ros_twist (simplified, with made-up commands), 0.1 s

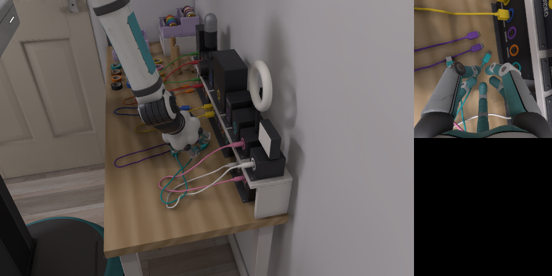R 597 -97 65, 38 47 -79, 59 -79 -19, 26, tips 0 -21 146, 19 -6 147, 13 17 147, -12 17 147, -20 -6 146. Base. Camera 469 -896 682, 16 78 -60, 97 -22 -2

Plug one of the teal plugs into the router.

twist: {linear: {x: 0.027, y: 0.031, z: -0.015}, angular: {x: 0.02, y: -0.03, z: -0.04}}
gripper: {position: 0.026}
thumb: {thumb_x: 0.000, thumb_y: 0.000, thumb_z: 0.000}
index: {index_x: 0.000, index_y: 0.000, index_z: 0.000}
middle: {middle_x: 0.000, middle_y: 0.000, middle_z: 0.000}
ring: {ring_x: 0.000, ring_y: 0.000, ring_z: 0.000}
little: {little_x: 0.000, little_y: 0.000, little_z: 0.000}
cmd_vel: {linear: {x: 0.000, y: 0.000}, angular: {z: 0.00}}
